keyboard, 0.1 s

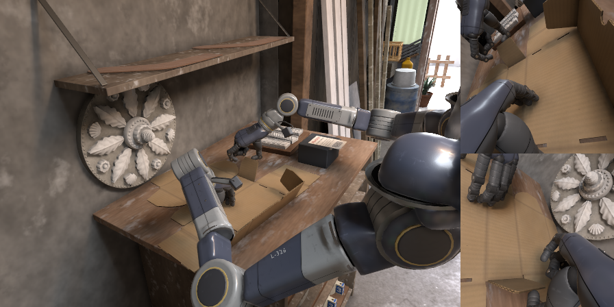R 18 498 992, -17 97 18, -96 -13 -23, 29, tips 14 17 107, 16 78 107, 6 43 74, -10 40 66, -21 39 59. L -51 544 776, -1 100 5, -42 5 -91, 96, tips 14 13 122, 21 -97 126, 4 -98 126, -13 -107 122, -28 -104 102. Base. Camera 559, -2 42 91, 100 6 0

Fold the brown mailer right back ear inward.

R> a13 f7 s12 x3 thumb 1 0 0 L> a1 f1 x14 index 0 -3 -1 middle 0 -2 0
